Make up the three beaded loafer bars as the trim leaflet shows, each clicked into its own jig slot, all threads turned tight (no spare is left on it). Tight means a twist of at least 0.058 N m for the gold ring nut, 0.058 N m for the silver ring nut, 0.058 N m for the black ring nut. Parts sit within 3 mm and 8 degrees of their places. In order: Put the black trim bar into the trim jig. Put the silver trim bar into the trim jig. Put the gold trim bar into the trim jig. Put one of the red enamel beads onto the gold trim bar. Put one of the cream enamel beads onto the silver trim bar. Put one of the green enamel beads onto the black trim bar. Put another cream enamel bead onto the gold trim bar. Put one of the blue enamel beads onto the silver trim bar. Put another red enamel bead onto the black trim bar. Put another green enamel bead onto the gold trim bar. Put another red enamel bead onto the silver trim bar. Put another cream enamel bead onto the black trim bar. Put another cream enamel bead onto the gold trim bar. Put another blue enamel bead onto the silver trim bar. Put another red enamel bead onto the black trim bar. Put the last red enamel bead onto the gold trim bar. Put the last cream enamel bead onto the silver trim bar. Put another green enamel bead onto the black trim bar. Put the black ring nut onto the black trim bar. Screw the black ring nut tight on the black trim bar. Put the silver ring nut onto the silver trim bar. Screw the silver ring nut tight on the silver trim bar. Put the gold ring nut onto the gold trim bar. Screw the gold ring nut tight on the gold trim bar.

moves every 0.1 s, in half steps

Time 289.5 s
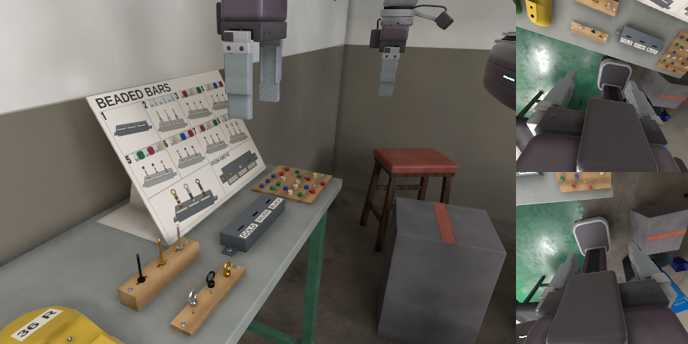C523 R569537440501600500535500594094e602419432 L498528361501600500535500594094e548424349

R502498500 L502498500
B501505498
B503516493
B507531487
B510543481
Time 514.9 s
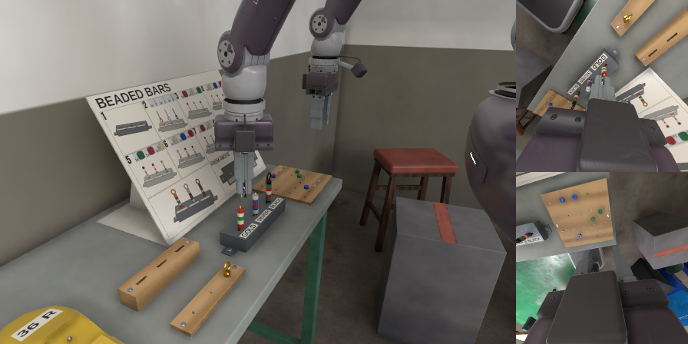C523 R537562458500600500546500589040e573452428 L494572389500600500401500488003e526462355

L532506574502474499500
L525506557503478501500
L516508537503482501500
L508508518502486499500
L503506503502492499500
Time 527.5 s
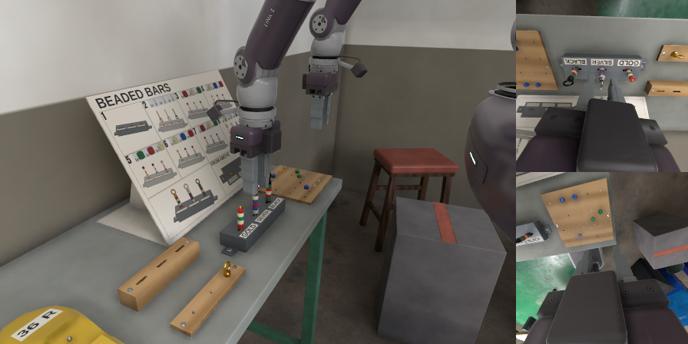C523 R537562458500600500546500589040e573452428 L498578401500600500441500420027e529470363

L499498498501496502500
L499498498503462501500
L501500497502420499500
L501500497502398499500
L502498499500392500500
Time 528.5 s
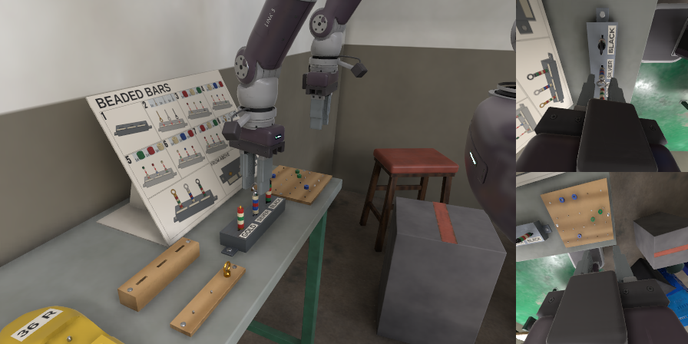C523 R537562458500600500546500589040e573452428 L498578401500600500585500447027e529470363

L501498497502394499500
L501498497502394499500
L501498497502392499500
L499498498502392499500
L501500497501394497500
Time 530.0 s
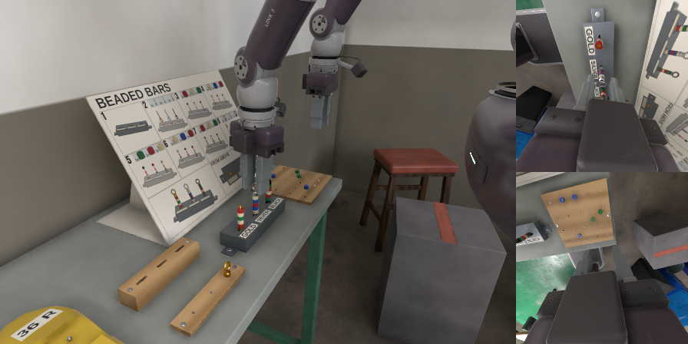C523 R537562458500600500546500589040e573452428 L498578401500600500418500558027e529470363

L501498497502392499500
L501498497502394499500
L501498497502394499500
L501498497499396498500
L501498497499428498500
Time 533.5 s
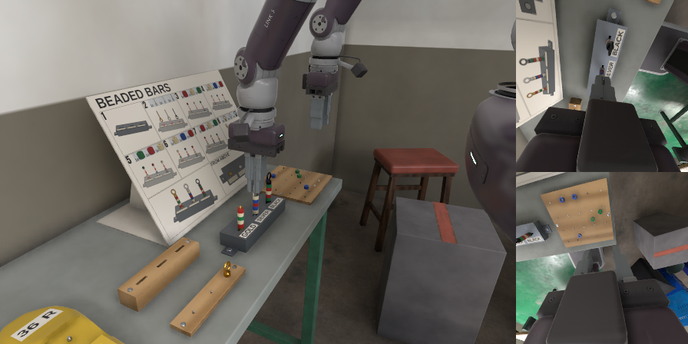C523 R537562458500600500546500589040e573452428 L498579401500600500585500448003e529470363

L501500497500606500500
L502500499500608500500
L501500497501608502500
L501500497501608502500
L501500497498606501500
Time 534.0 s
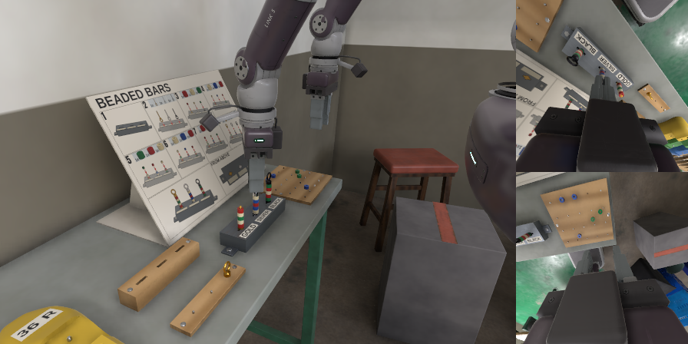C523 R537562458500600500546500589040e573452428 L498579401500600500499500400003e529470363

L499500498498608501500
L501500497500604500500
L501500497501570502500
hold
L499500498500504500500
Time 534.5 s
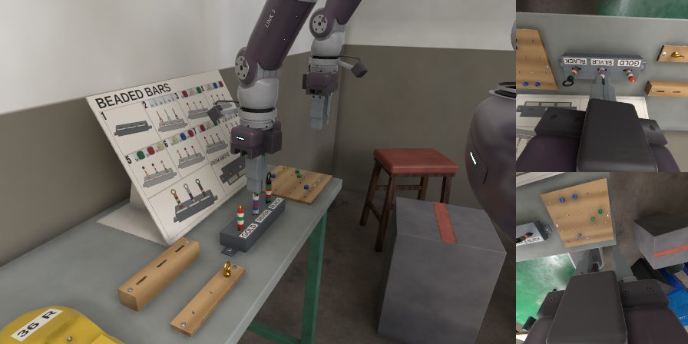C523 R537562458500600500546500589040e573452428 L498579401500600500441500419003e529470363

hold
hold
L501500497500500500524
hold
hold
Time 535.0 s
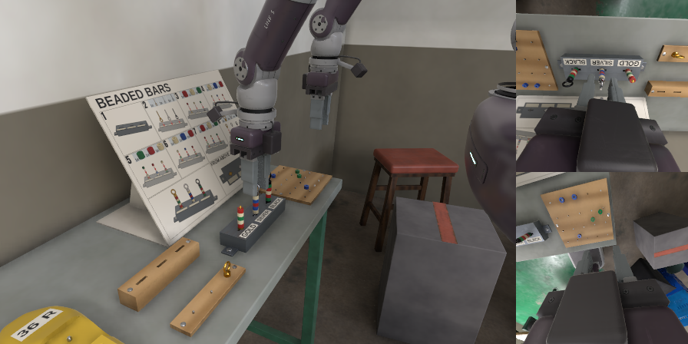C523 R537562458500600500546500589040e573452428 L498579401500600500441500419027e528471364

hold
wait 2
L499496498503496501500
L499496498502462499500
L501498497500420500500
L501500497500398500500
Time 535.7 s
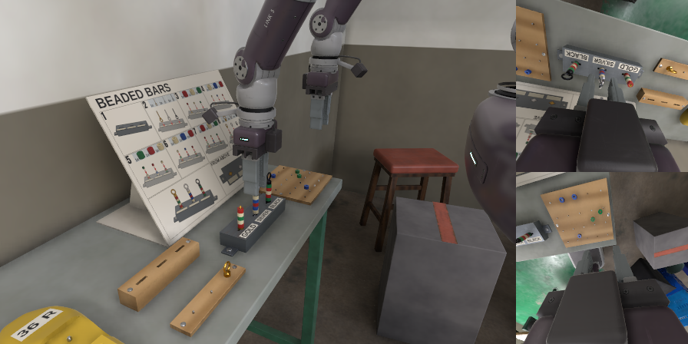C523 R537562458500600500546500589040e573452428 L498579401500600500468500405027e529470363

L501498497502394499500
L501498497502392499500
L501498497499394498500
L501498497499392498500
L501498497502392499500
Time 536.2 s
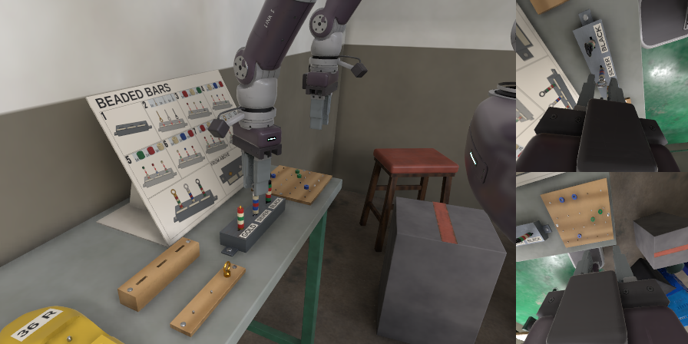C523 R537562458500600500546500589040e573452428 L498579401500600500564500423027e529470363

L501498497502392499500
L501498497500392500500
L501500497500394500500
L501500497502394499500
L501498497502394499500
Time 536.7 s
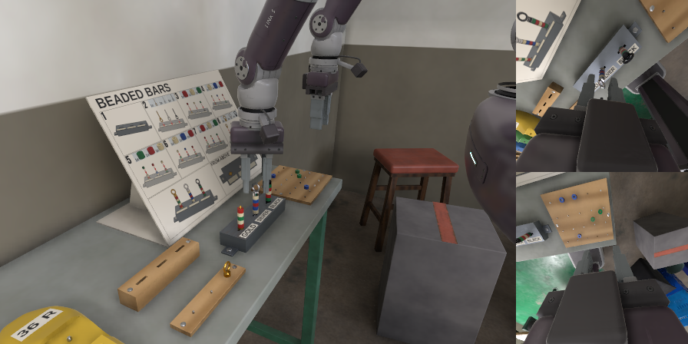C523 R537562458500600500546500589040e573452428 L498579401499600500599500515027e529470363

L499498498501392497500
L501498497501394497500
L501498497502392499500
L501498497500394500500
L501498497500394500500
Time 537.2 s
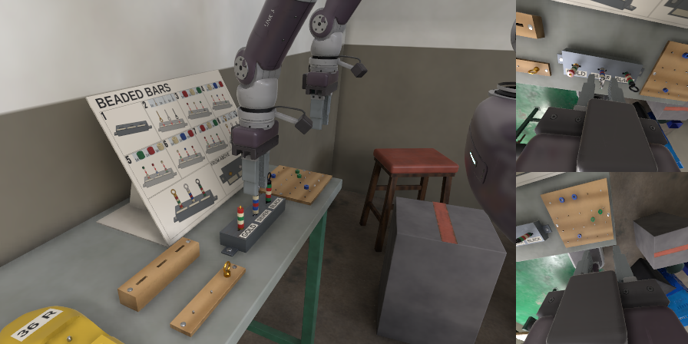C523 R537562458500600500546500589040e573452428 L498579401500600500538500593027e529470363

L502498499502392499500
L502498499502392499500
L499498498502394499500
L499498498502394499500
L501498497502394499500
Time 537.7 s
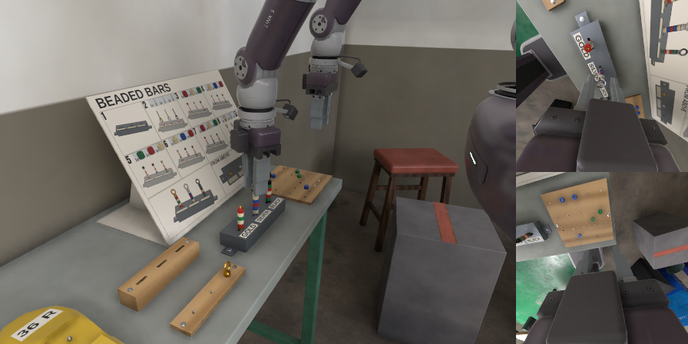C523 R537562458500600500546500589040e573452428 L498579401500600500440500580027e529470363

L501498497502394499500
L501498497502394499500
L501498497502392499500
L501498497500394500500
L501498497500396500500
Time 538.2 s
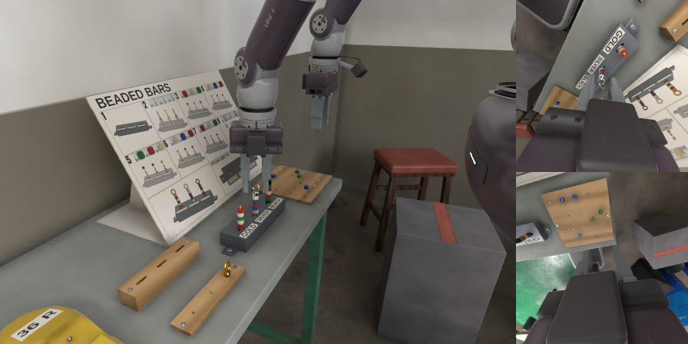C523 R537562458500600500546500589040e573452428 L498578401500600500400500490027e529470363

L501500497502428499500
hold
L501498497500496500500
hold
hold
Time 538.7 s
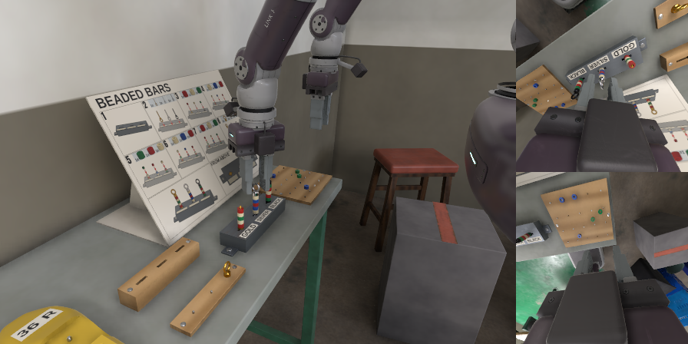C523 R537562458500600500546500589040e573452428 L498579401500600500409500459027e529470363

L501498497500502500473
hold
L499498498500500500500
hold
L499498498500502500500
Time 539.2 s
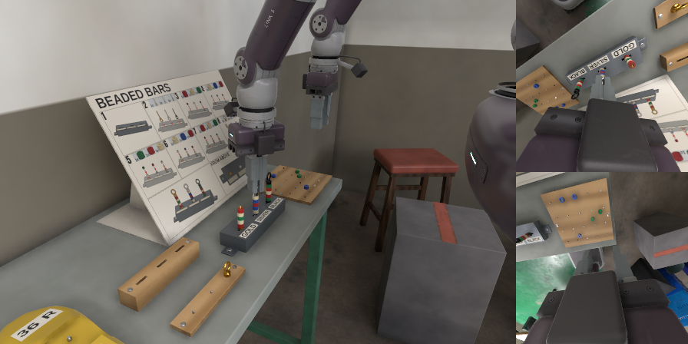C523 R537562458500600500546500589040e573452428 L498579401500600500408500460003e529470363

L499500498501534502500
L499500498501574502500
L499500498500592500500
L499502498500596500500
L501502497501598502500
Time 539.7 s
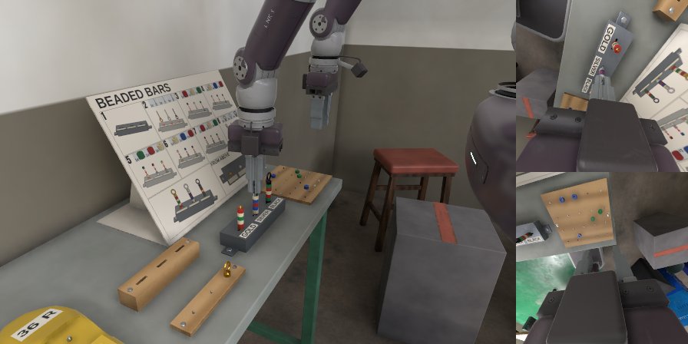C523 R537562458500600500546500589040e573452428 L498579401500600500405500532003e528471363

L501502497499598503500
L501502497499600503500
L501502497498598501500
L501502497498598501500
L501502497501600502500
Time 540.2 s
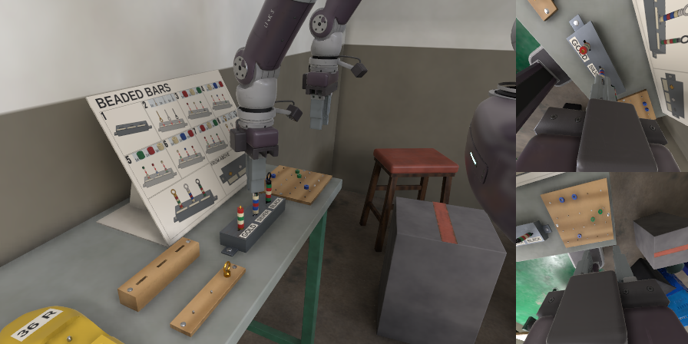C523 R537562458500600500546500589040e573452428 L498579401500600500470500595003e528471363

L501502497501600502500
L501502497499598503500
L501502497499598503500
L501502497499600503500
L501502497500598500500
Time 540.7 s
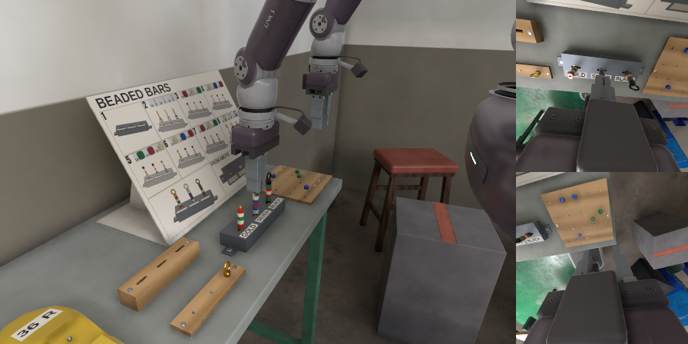C523 R537562458500600500546500589040e573452428 L498579401500600500560500580003e529471363

L501502497500598500500
L501502497499600503500
L501502496499598503500
L501502496500590500500
L501502496500578500500
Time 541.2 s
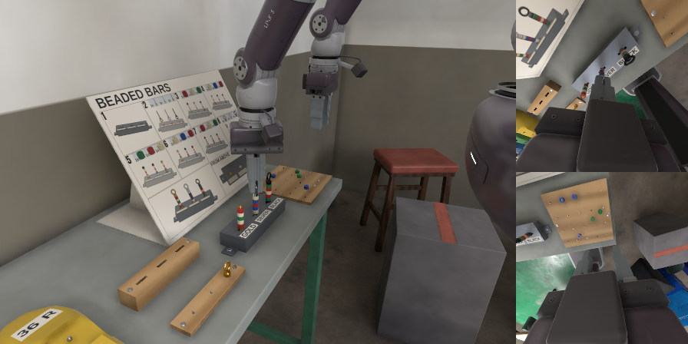C523 R537562458500600500546500589040e573452428 L498579401501600500600499504003e528471363

L501502496499566503500
L501502496499556503500
L501502496500544500500
L501502496500536500500
L501502496499528503500
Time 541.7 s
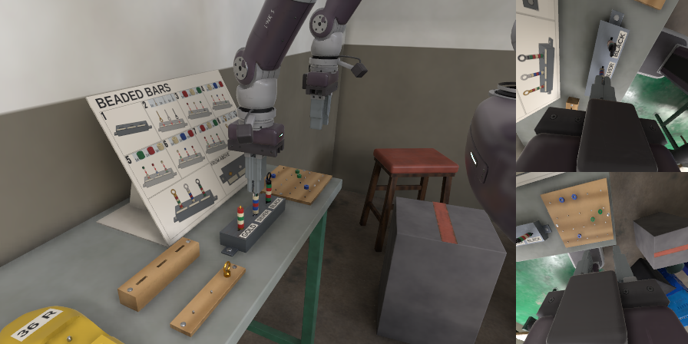C523 R537562458500600500546500589040e573452428 L498579401500600500592500460003e528471363

L501502496501522502500
L501502496500514500500
hold
hold
L501498497500500500500
hold
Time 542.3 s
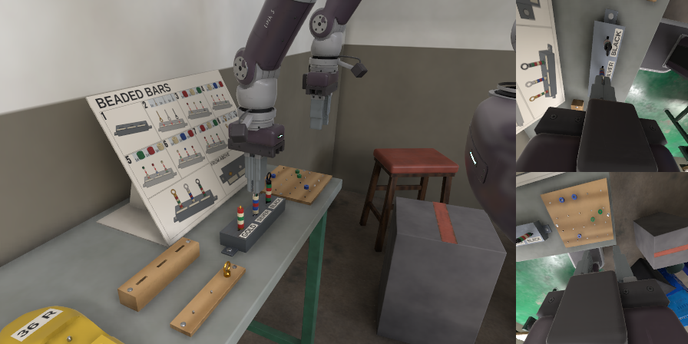C523 R537562458500600500546500589040e573452428 L498579401501600500588500452003e528471363

hold
hold
L501498497500500500512
hold
hold
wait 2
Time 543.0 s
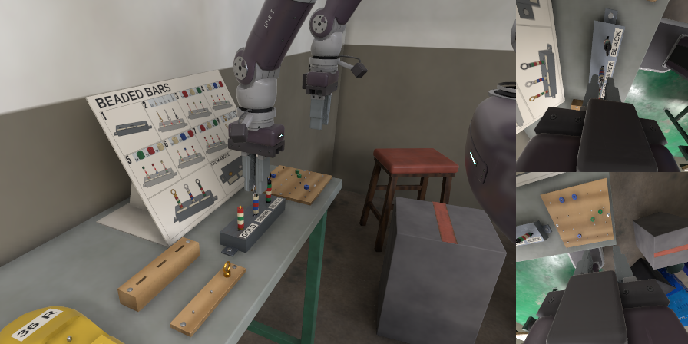C523 R537562458500600500546500589040e573452428 L498579401501600500588500452015e528471363

L499490498501500502500
L499480496
L501476496
L501478497
L501486497
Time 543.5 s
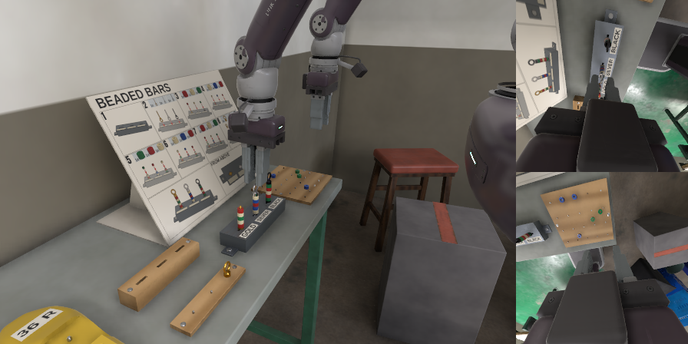C523 R537562458500600500546500589040e573452428 L498574401500600500588500452015e529467362

L501494497
hold
hold
L501498497500500500485
hold
hold
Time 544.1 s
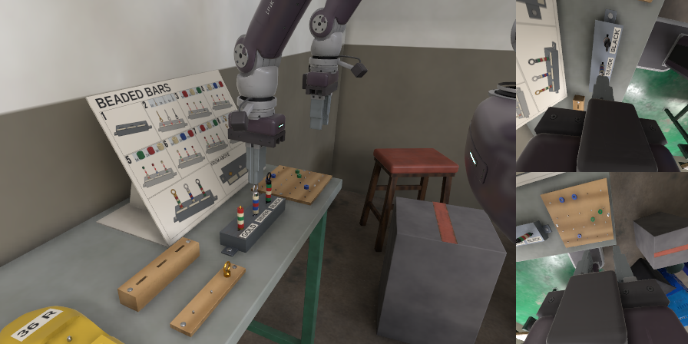C523 R537562458500600500546500589040e573452428 L498574401500600500588500452000e530467362

hold
L500500500
L500506500
L501512497
L501514497
L501516497
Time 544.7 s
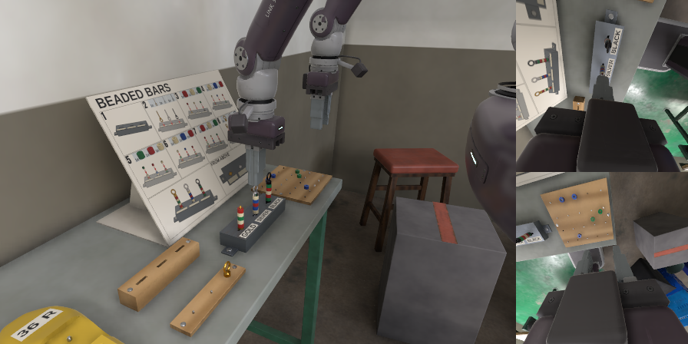C523 R537562458500600500546500589040e573452428 L498575401500600500588501452000e529468363

L501518496
L501514496
L501502496
L501492496
L501490497
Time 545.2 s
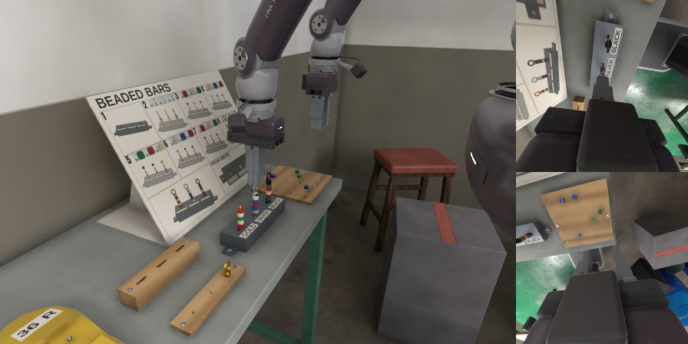C523 R537562458500600500546500589040e572452429 L498575401500600500588500452000e529468362

L503492497
hold
hold
L500494494500486500520
L498490488500472500500
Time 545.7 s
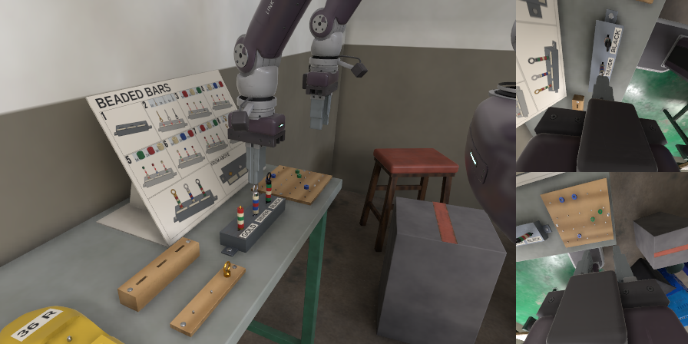C523 R537562458500600500546500589040e573452428 L498573400500600500590500456000e530467362

L496490480500462500500
L493492473500456500500
L493494464500450500500
L491496459500444500500
L489496457500440500500
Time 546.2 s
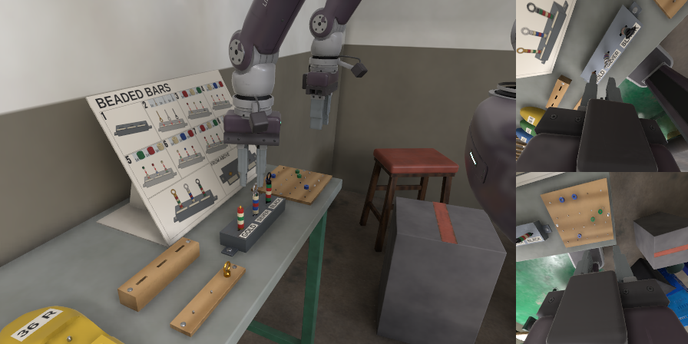C523 R537562458500600500546500589040e573452428 L496572393499600500600501499020e529463358

L490498457500436500500
L490498457501432497500
L490498457502428499500
L490498457500426500500
L489500459499424498500
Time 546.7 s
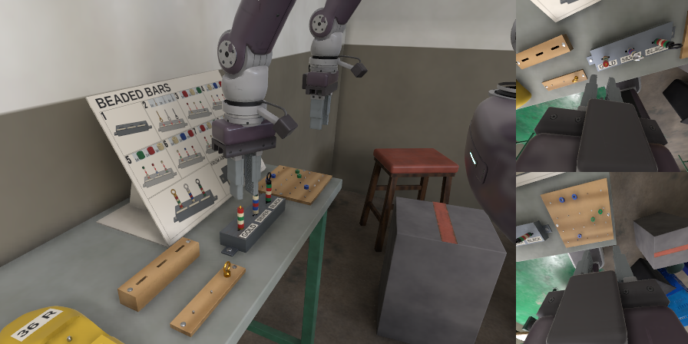C523 R537562458500600500546500589040e573452428 L493572381500600501579500562020e526460351

L491500459499424498500
L490500457500422500500
L491504459500422500500
L489506459500420500500
L492510461500424500500
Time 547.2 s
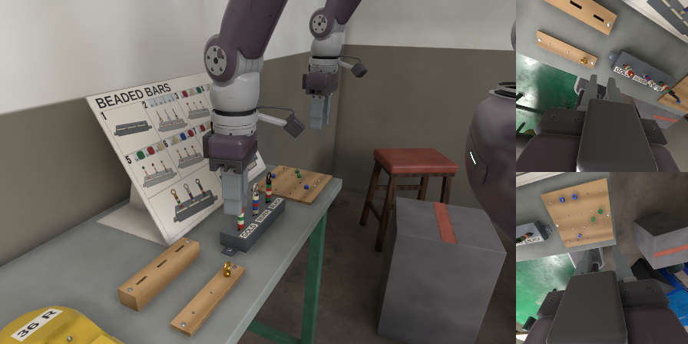C523 R537562458500600500546500589040e573452428 L490573370500600500515500599020e524459346

L492514463500426500500
L491520465500428500500
L492528469500430500500
L495532477500434500500
L496534482500438500500
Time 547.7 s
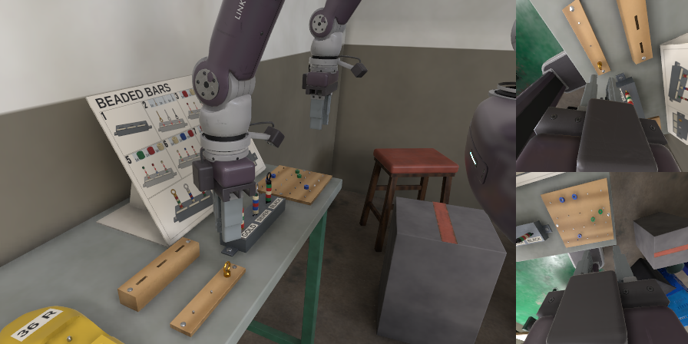C523 R537562458500600500546500589040e573452428 L488580362500600500449500586020e519463343

L498534488500444500500
L499532492501448502500
L501524496501454502500
L501516497500460500500
L502508499501470502500
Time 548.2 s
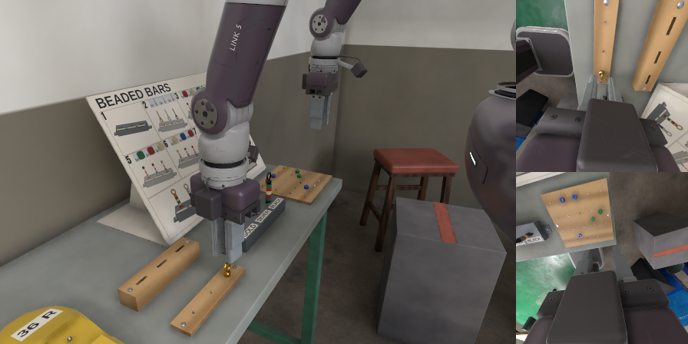C523 R537562458500600500546500589040e573452428 L487587360500600500415501553020e516469343

L502504499501482502500
hold
L501498497500498500500
hold
hold
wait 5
